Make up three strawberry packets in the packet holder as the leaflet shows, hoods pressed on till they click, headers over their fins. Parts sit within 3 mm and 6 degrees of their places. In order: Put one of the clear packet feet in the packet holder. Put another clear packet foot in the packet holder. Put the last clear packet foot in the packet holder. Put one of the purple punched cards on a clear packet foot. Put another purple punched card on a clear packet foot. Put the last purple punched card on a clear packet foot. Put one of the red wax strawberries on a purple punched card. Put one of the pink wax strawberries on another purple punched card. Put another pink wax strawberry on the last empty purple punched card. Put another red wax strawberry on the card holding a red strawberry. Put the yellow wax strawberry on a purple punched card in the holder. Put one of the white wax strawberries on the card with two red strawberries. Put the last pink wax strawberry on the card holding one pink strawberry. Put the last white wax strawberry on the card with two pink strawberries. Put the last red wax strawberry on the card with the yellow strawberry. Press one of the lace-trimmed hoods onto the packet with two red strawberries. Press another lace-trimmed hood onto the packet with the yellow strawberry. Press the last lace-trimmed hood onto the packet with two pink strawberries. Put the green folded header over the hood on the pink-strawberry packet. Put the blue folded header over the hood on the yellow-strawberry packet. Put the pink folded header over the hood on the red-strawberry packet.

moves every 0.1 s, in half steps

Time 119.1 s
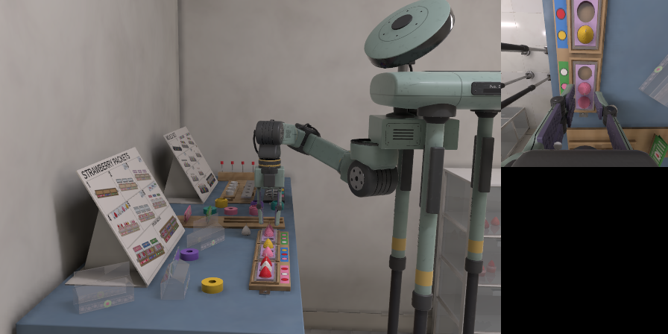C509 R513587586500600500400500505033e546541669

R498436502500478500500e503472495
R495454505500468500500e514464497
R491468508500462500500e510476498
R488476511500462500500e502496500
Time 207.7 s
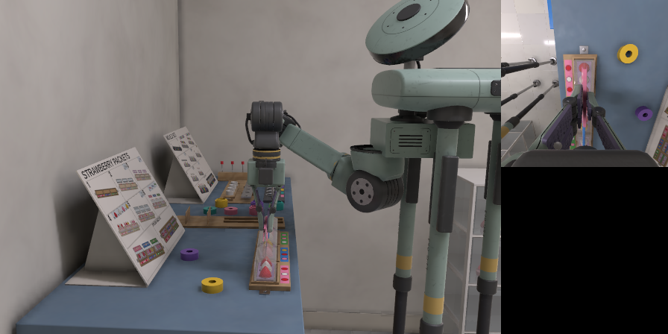C509 R508574519500600500400500508006e519526608

R500508498
R502512498
R502512500
R500510500
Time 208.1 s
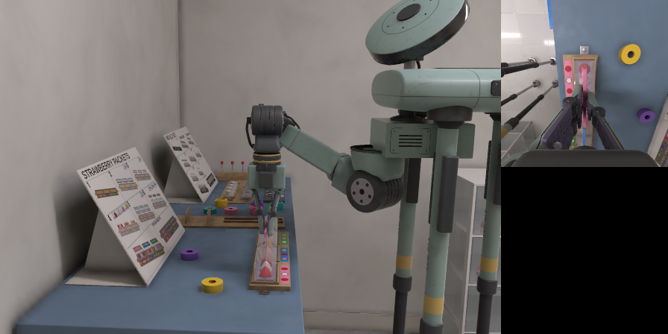C509 R508576519500600500400500508006e518527608

R500510500
R500512500
R500512500
R500510500
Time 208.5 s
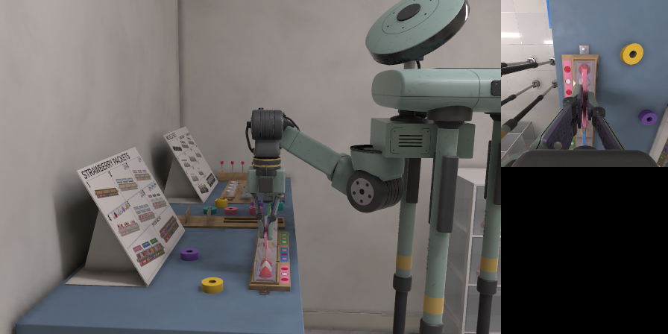C509 R508579519500600500400500508006e518528608

R500510500
R500512500
R500512500
R500510500
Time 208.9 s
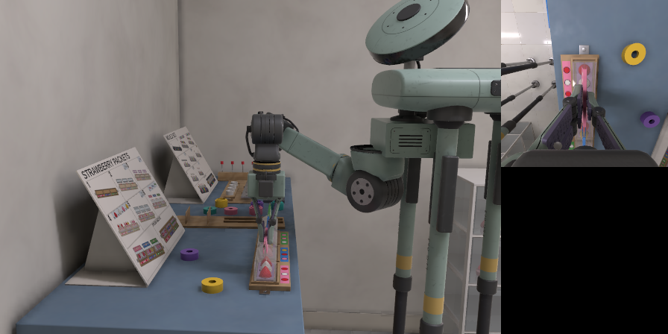C509 R508581519500600500400500508006e517529608

R500510500
R500512500
hold
R500502500500500500514
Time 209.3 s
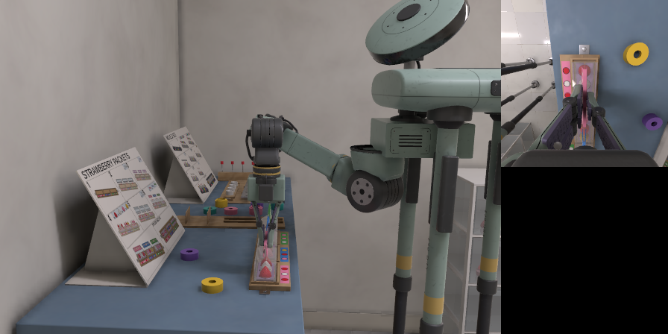C509 R508583519500600500400500508006e517530608

hold
hold
hold
hold
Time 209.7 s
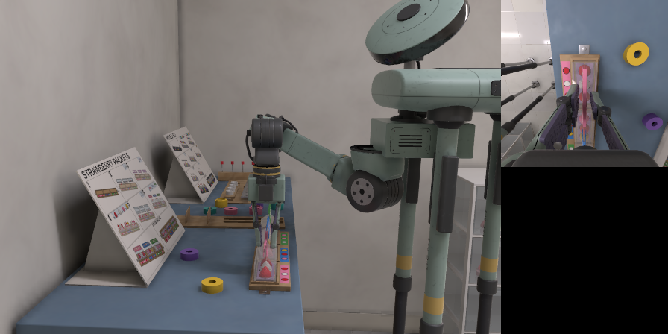C509 R508583519500600500400500508020e517530608

hold
R500484500
R500466500e508482498
R500444500e511470496
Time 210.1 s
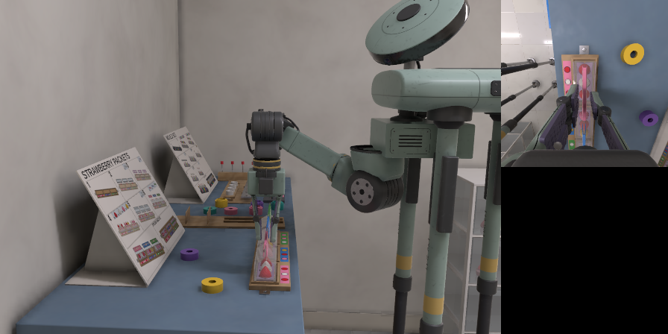C509 R508578519500600500400500508020e518528608

R500430500500500500540
R500434500
R500450500
R500466500
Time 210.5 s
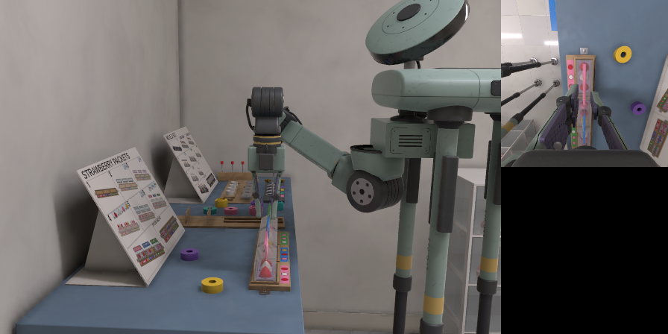C509 R508565519500600500400500508020e519523607

R500480500
R500488500
R498492500
R500494500
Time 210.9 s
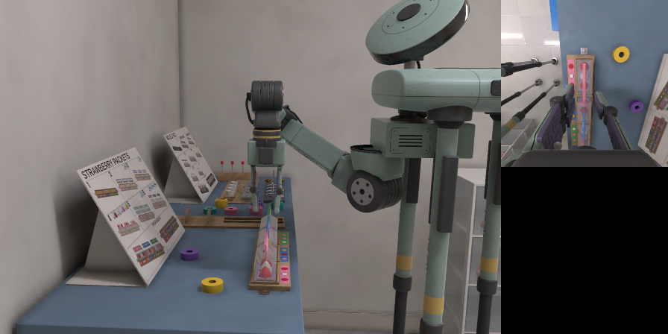C509 R508563519500600500400500508034e519522606

R500496500
R500496500
R500496500
R500496500
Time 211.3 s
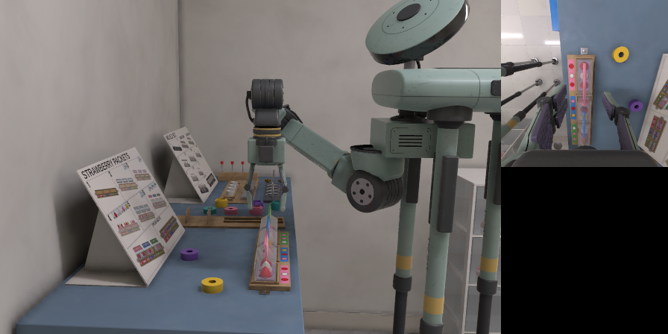C509 R508561519500600500400500508060e519522606

hold
R500498500
R500496500
hold
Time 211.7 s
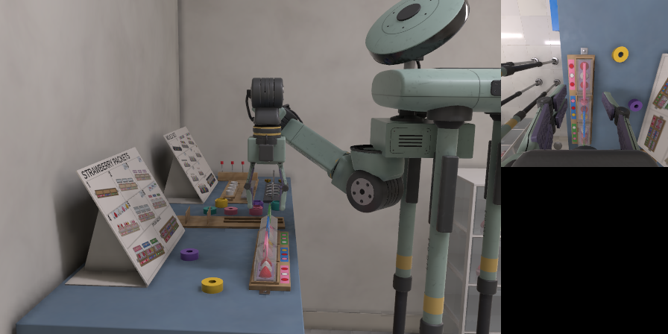C509 R508561519500600500400500508060e519522606

R500498500
R500498500
hold
hold
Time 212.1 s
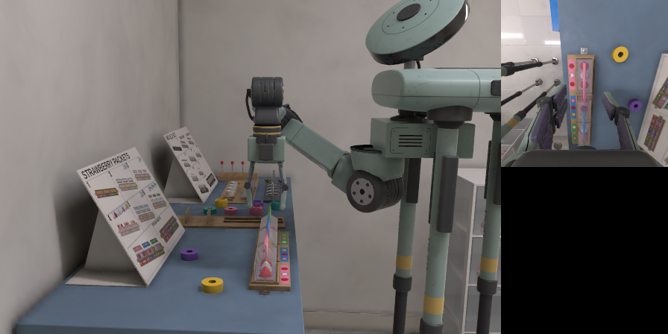C509 R508560519500600500400500508060e519521606

hold
hold
hold
hold
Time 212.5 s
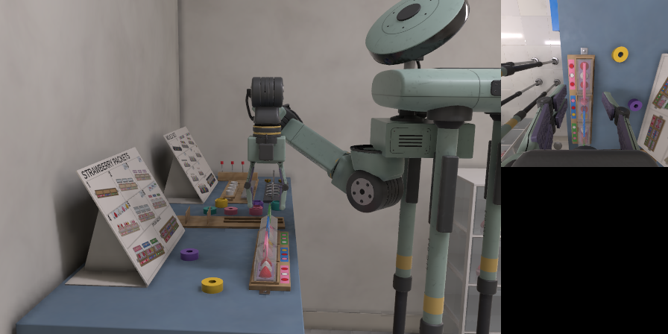C509 R508561519500600500400500508060e519521606

hold
hold
hold
hold
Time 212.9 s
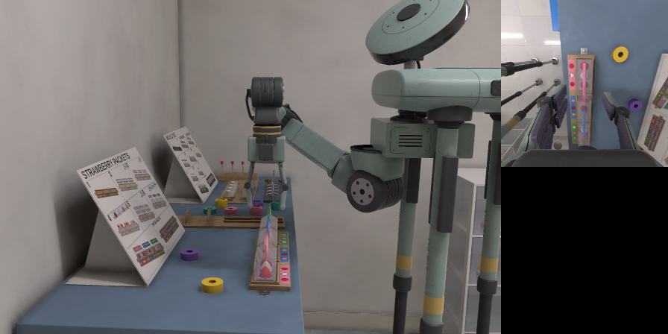C509 R508561519500600500400500508060e519521606

done
